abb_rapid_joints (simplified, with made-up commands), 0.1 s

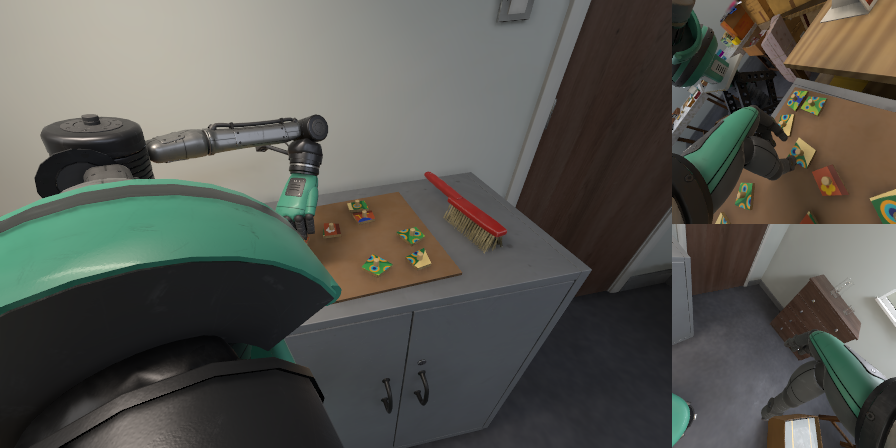R joints 108 96 -58 138 -82 94 -138, 320 -301 1204, -1 0 -100, 100 0 -1, 96, tips 15 -12 123, 21 106 124, 4 106 125, -13 107 122, -28 104 102. L joints 78 105 -84 95 114 -111 -145, 216 535 974, 0 0 -100, 73 69 0, 15, tips 15 -26 124, 15 -68 125, 6 -44 74, -10 -40 66, -21 -39 60. Torso joints 288. Base. Head 60 35. Camera 80 76 1357, 36 71 -60, 86 -50 -7
T_ROB_R: MoveAbsJ [108.2,96.1,-58.3,137.7,-82.1,94.2,-137.6], v10, fine, tool0;
T_ROB_R: g_MoveTo 96.0;
T_ROB_R: Set_thumb [15.0,-12.1,123.1];
T_ROB_R: Set_index [21.1,105.7,124.2];
T_ROB_R: Set_middle [4.0,106.3,125.3];
T_ROB_R: Set_ring [-12.5,106.7,121.6];
T_ROB_R: Set_little [-28.1,104.4,102.2];
T_ROB_L: MoveAbsJ [78.3,105.0,-84.0,95.1,113.9,-110.8,-144.7], v10, fine, tool0;
T_ROB_L: g_MoveTo 15.0;
T_ROB_L: Set_thumb [14.9,-25.9,124.2];
T_ROB_L: Set_index [15.0,-68.0,125.3];
T_ROB_L: Set_middle [6.2,-43.7,73.9];
T_ROB_L: Set_ring [-9.7,-40.1,66.1];
T_ROB_L: Set_little [-21.0,-38.8,59.6];
Set_torso [287.9];
Set_base [0.0,0.0,0.0];
Set_head [60.1,34.7];

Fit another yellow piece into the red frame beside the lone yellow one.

T_ROB_R: MoveAbsJ [108.2,96.1,-58.3,137.7,-82.0,94.2,-137.7], v10, fine, tool0;
T_ROB_R: Set_thumb [14.9,-12.0,123.1];
T_ROB_R: Set_index [21.1,105.6,124.3];
T_ROB_R: Set_ring [-12.6,106.7,121.6];
T_ROB_L: MoveAbsJ [77.4,104.8,-85.3,95.1,113.5,-108.6,-145.6], v100, fine, tool0;
T_ROB_L: g_MoveTo 15.1;
T_ROB_L: Set_thumb [15.0,-25.6,124.7];
T_ROB_L: Set_index [14.8,-67.7,125.7];
T_ROB_L: Set_middle [6.3,-43.8,73.9];
T_ROB_L: Set_little [-21.6,-38.6,59.6];
Set_base [0.0,-0.1,0.0];
Set_head [60.0,34.7];
